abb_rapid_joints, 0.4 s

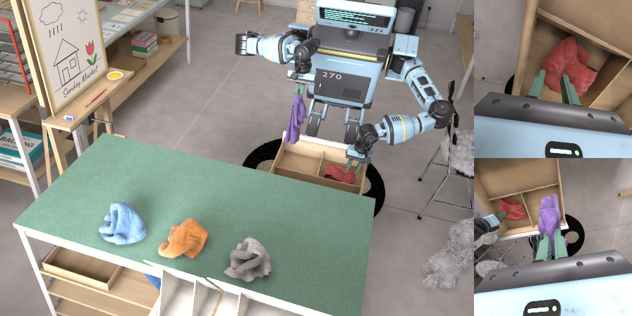R joints 134 37 -83 107 107 -102 72, 453 -155 1059, -1 -1 -100, 2 -100 1, 8. L joints 100 38 -98 105 72 -68 77, 463 135 732, 2 -14 -99, 12 -98 14, 31. Torso joints 387. Base. Camera 2102 52 2019, -75 -21 -63, -30 95 4
T_ROB_R: MoveAbsJ [133.6,37.4,-82.7,107.5,107.4,-102.4,71.8], vmax, fine, tool0;
T_ROB_R: g_MoveTo 7.7;
T_ROB_L: MoveAbsJ [99.9,37.8,-97.9,104.9,71.8,-67.7,76.9], vmax, fine, tool0;
T_ROB_L: g_MoveTo 31.3;
Set_torso [386.7];
Set_base [0.0,0.0,0.0];

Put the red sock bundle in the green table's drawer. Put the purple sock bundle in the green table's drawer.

T_ROB_R: MoveAbsJ [133.5,37.4,-82.8,107.5,107.3,-102.4,71.9], vmax, fine, tool0;
T_ROB_R: g_MoveTo 4.3;
T_ROB_L: MoveAbsJ [107.1,39.2,-97.1,109.8,76.7,-77.2,77.8], vmax, fine, tool0;
T_ROB_L: g_MoveTo 38.7;
Set_base [0.0,-0.2,0.0];
